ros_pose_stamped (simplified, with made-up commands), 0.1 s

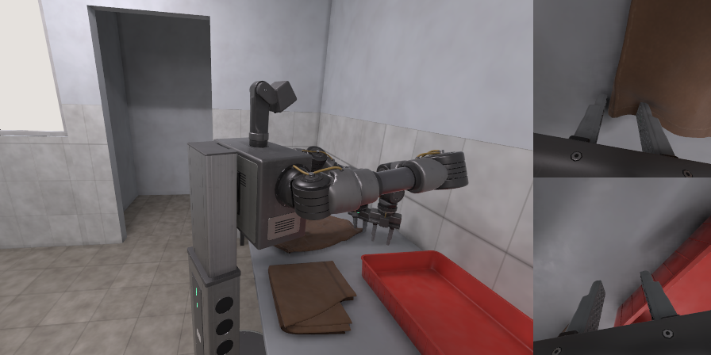R 519 -198 106, 0 0 -100, 50 -86 0, 45. L 669 12 20, 22 4 -97, -17 99 0, 38. Base. Camera -361 -717 638, 50 81 -30, 85 -52 4
right_pose: {position: {x: 0.5194, y: -0.1978, z: 0.1064}, orientation: {x: 0.966, y: 0.260, z: -0.001, w: 0.001}}
right_gripper: {position: 0.0452}
left_pose: {position: {x: 0.6691, y: 0.0121, z: 0.0200}, orientation: {x: -0.086, y: 0.990, z: 0.008, w: 0.112}}
left_gripper: {position: 0.0382}
base: {forward: 0.0000, left: 0.0000, turn_left: 0.000}

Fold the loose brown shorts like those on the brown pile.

right_pose: {position: {x: 0.5195, y: -0.1978, z: 0.1063}, orientation: {x: 0.966, y: 0.260, z: -0.001, w: 0.001}}
left_pose: {position: {x: 0.6689, y: 0.0119, z: 0.0160}, orientation: {x: -0.086, y: 0.990, z: 0.008, w: 0.113}}
base: {forward: -0.0001, left: 0.0000, turn_left: 0.000}
